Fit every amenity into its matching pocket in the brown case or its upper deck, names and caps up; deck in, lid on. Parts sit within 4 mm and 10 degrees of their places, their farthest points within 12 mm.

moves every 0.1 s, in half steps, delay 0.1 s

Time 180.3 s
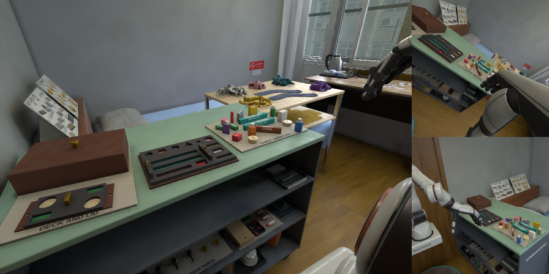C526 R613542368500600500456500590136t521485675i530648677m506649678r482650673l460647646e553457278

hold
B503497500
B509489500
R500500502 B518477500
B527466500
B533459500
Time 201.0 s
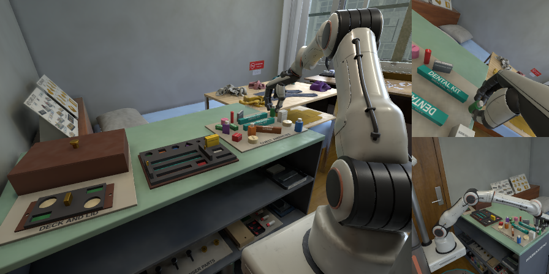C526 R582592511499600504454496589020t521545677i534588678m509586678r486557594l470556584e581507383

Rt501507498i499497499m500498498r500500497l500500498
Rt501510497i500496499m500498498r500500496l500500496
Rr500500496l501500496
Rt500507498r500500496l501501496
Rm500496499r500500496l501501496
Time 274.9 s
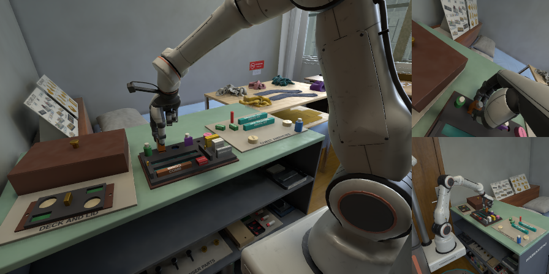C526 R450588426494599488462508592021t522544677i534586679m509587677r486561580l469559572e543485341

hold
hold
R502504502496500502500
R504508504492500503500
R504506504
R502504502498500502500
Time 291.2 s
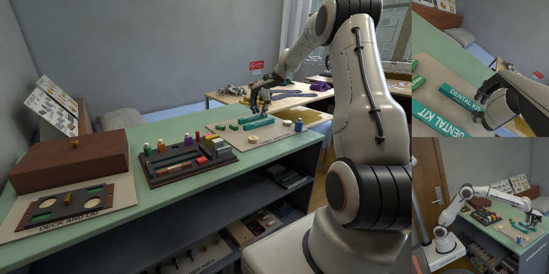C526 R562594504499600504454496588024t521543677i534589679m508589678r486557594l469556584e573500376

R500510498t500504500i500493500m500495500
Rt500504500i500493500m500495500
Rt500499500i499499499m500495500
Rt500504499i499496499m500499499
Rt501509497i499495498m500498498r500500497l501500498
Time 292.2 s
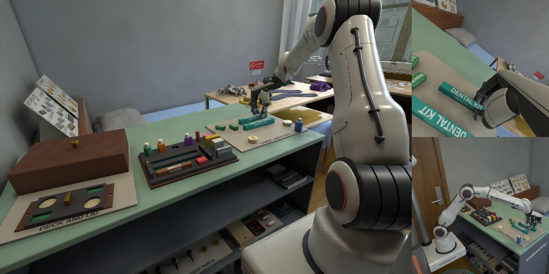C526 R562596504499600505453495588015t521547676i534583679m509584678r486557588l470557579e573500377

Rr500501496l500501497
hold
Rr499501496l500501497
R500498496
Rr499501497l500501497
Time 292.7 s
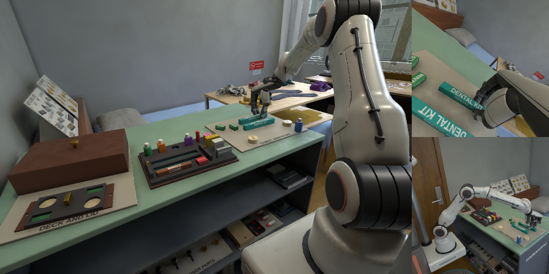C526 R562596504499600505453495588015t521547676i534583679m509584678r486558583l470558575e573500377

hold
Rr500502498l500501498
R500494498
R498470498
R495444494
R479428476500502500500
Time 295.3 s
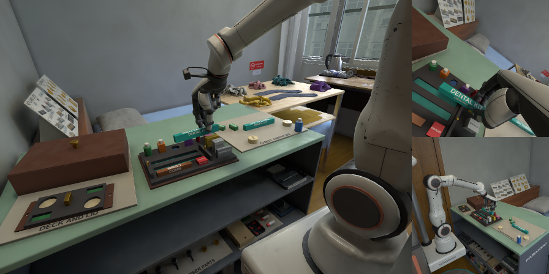C526 R492578426503600495459506591015t521547676i534583679m509584678r486560580l469560572e565479321

R436520429
R452538445496500500500
R470552463496500500500
R488554481
R497544494
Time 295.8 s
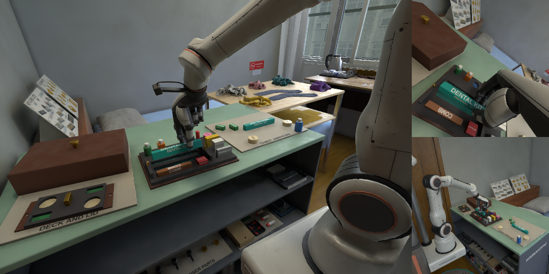C526 R477585409504600492460509591015t522547677i534583679m509584678r485561579l469560572e563479322

R502526500
hold
hold
hold
hold
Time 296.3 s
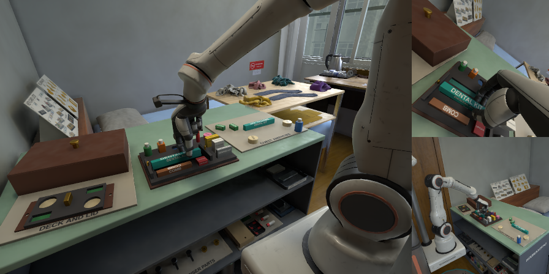C526 R476592408504600491460509591015t522547677i534583679m509584678r485561579l469560572e561479324

hold
hold
R504498502
hold
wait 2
R502502502496498502500
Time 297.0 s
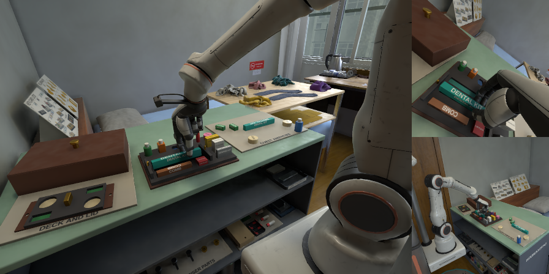C526 R477592408504600491460509591015t522547677i534583679m509584678r485561579l469560572e561479324

R504504504492498505500
R504506504
R502504502
R502504500
R502504502
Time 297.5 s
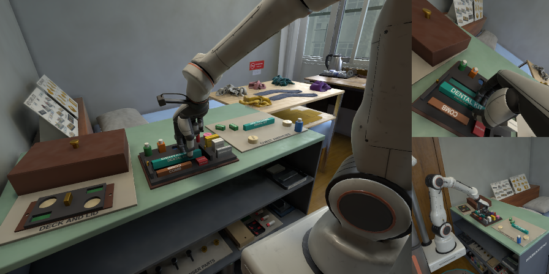C526 R477593409502599488459511590015t522547677i534583679m509584678r485561579l469560572e561479325

R502504504
R504502504t501512497m500496499r500501500
R506502501506500503500
R506502495513500505500
R503504492515500504500
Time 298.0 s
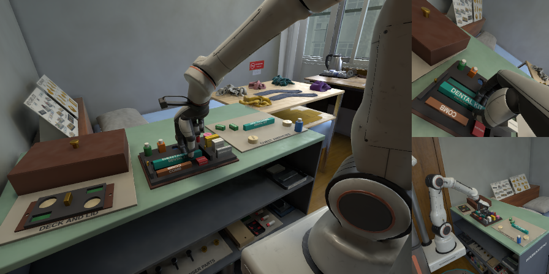C526 R477594409500600491458508591015t521547677i534583679m509584678r486561579l469560572e561479325

R501504492515500504500
R503506494513500505500
R503506494511500505500
R502504496
hold
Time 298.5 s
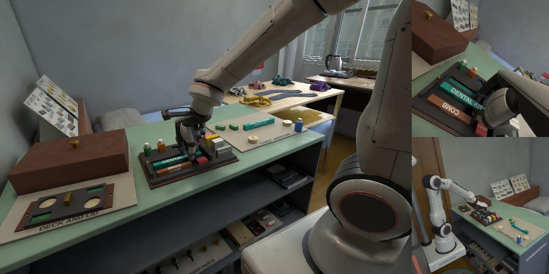C526 R477596408496600503458496591015t521547677i534583679m509584678r486561579l469560572e564479321

hold
hold
R502500500t501509498i499495499m499497499
Rt500503499i500498499m500499499
Rt500499500i500501500m500501500
Rt500498500i500501500
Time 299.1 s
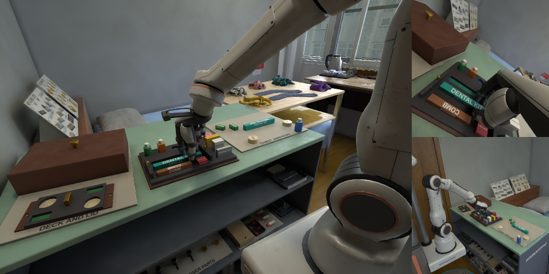C526 R477596408496600503459496591015t521547677i534583679m509585678r486561579l469560572e564479321

Rt500498500i500502500m500502500
Rt500497500i500502500m500503500
Rt500494500i500507500m500506500r500499502l500499502
Rt500494500i499506499r500500505
Rt501494500m500503500r500499506l501497507
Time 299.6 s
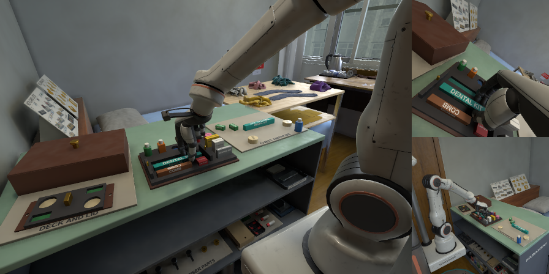C526 R477596408497600502458496591025t521543676i534589679m509590678r486561581l468559573e564479321

R502492500i500501499r501495506l502496506
R502464502r500497507l501498507
R511440511t500501500r500500505l501499506
R536436530t500503500r499501505l500501504
R558448552500498500500t500502500m500499499r500500504l501500503
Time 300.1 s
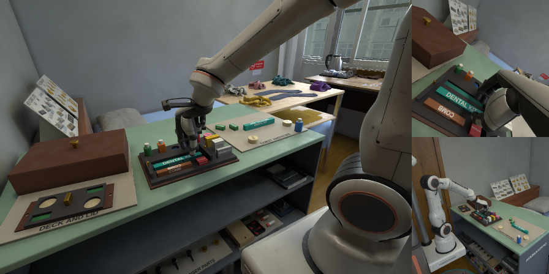C526 R479588410496600503458496591031t522539676i534591678m509591678r486558591l470555583e567479319

R574468566t499500500m500500499
R580486571t499501500
R583496573502498498500m500501500
R583500573t500501500
R585502575
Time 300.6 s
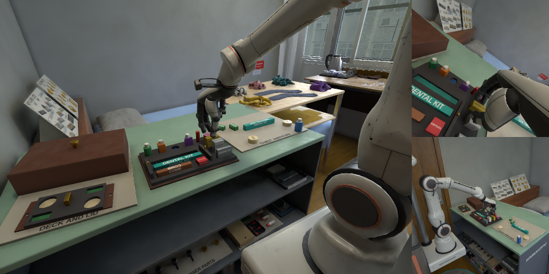C526 R499582428497600503457496590028t521541676i534591678m509591677r486557594l470556585e568479316

R585502575
R585502575
R583502573504498498500
R583502573
R583500573
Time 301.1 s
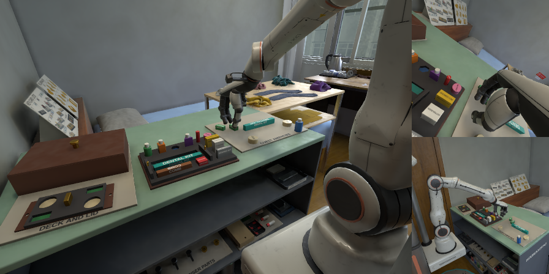C526 R522583448497600503456496590028t521541676i534591678m509592677r486557594l470556585e565479326

R585500573
R583502573
R583502573504500498500
R580502571
R574506566
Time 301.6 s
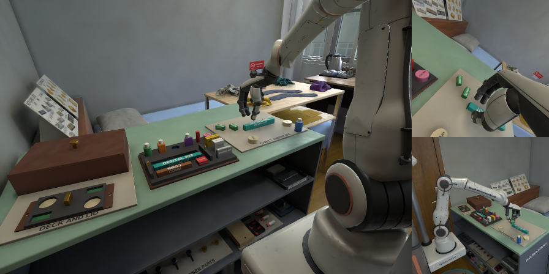C526 R542583467498600504456496590028t521541676i534591678m509592677r486557594l470556585e566482342

R563516555
R542530537502498498500
R522536518
R509522505
hold
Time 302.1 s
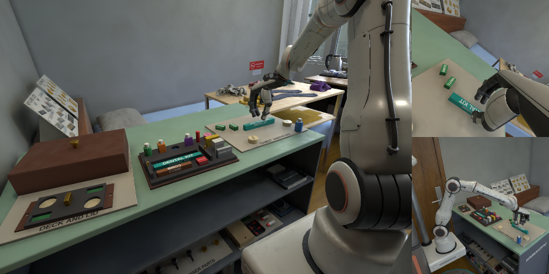C526 R557590480499600504454496589028t521541676i534591678m509592677r486557594l470556585e570487356

R498496496502502500500
R498498496
hold
hold
hold
R498498496
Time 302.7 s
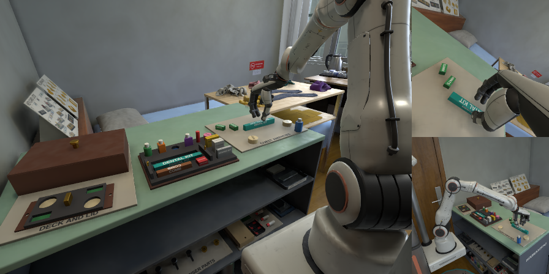C526 R557590480499600505455495589028t521541676i534591678m509592677r486557594l470556585e570487356

hold
hold
hold
R502510498
R502524500500498502500t500502500i500498500m500498500
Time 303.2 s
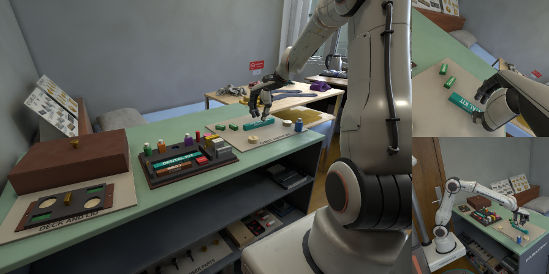C526 R556590480499600505455495589028t521541676i534591678m509592677r486557594l470556585e569486355

R502528498t500504500i500496500m500496500
R502522498
R500514498t500504500i500496500m500496500
Rt500504500i500496500m500496500
R500500498i500496500m500496500
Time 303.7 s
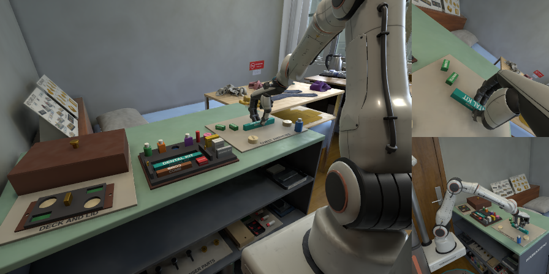C526 R556596480498600505455495589019t521546676i534587678m509587677r486557594l470556585e570488358

Rt500499500i500499500m500496500
Rt500502500m500500499
Rt501507498i499498499m500499499r500500497l500500498
Rt501512497i499496499m500497499r500500496l501500496
Ri499495499m499496499r500500496
Ri499494498m499495498r500500496l501501496
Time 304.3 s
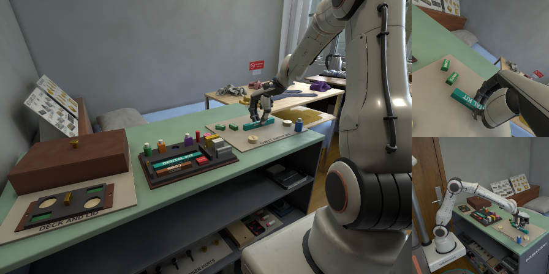C526 R556596480498600505455495589015t521548676i534585678m509585678r486557591l470556582e570488358

Rt501510497m499494498r500500496l501501496
R500494498r500500496
R500472498m500495498r500501496l500501497
R495446494r500501496l500501497
R473432479498500498500
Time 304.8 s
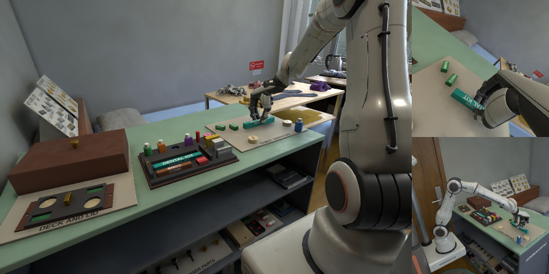C526 R556593480498600505455495589015t521548676i534584678m509584678r486558585l470557577e570487357

R449438461i499495499r499501496l500501497
R430454450498500498500
R421474440496500498500
R417488439r500502498l500501499
R415494439496500498500
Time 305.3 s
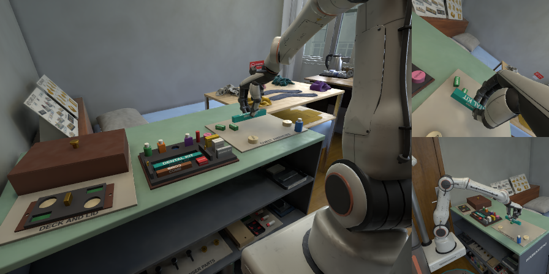C526 R540581468499600503455497589015t521548676i534585678m509584677r486559581l469558573e566482344

R414496437
R417494439496500500500
R417494439496500500500
R415496439496500500500
R416496437494500501500
